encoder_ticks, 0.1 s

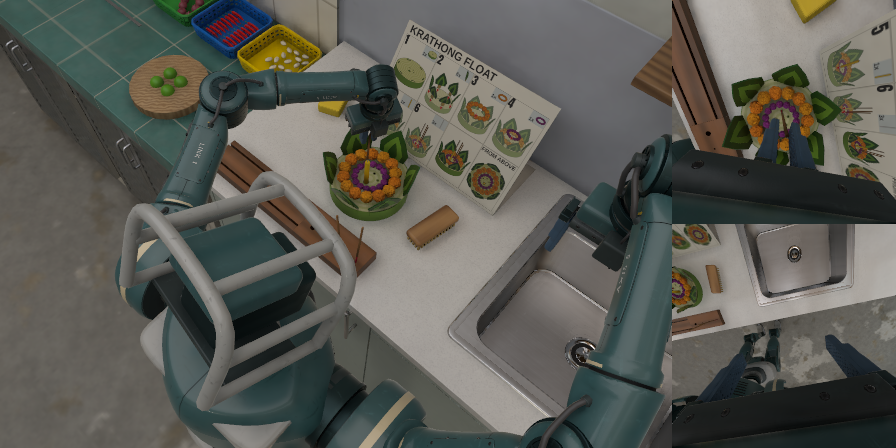R joints -12 146 39 72 -37 115 -159, 371 -305 1456, 0 0 -100, 0 -100 0, 110. L joints 104 29 -108 71 -86 85 -79, 588 227 1093, 10 18 -98, 87 -48 0, 15. Torso joints 492. Base. Camera -86 -271 2109, 38 34 -86, 66 -75 0
1913,3714,2491,2869,1623,3356,242,110,3228,2382,816,2860,1064,3018,1153,15,492,0,0,2048

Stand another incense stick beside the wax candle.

1914,3714,2491,2870,1623,3356,242,110,3266,2385,837,2877,1086,3061,1139,28,492,0,0,2048
